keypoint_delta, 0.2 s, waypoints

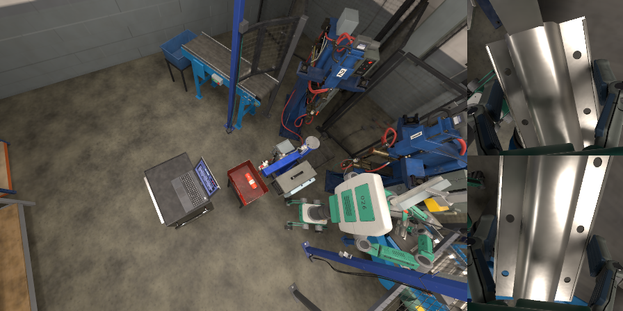R 1793 1725 -23, 15 97 21, 81 0 -59, 97. L 1865 1728 85, 14 97 21, 81 1 -59, 97. Base. Camera 2653, 6 92 38, 100 -7 0

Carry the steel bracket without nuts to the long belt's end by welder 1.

R504501502505500493490501505 L504501502492501505506501492 B540516460
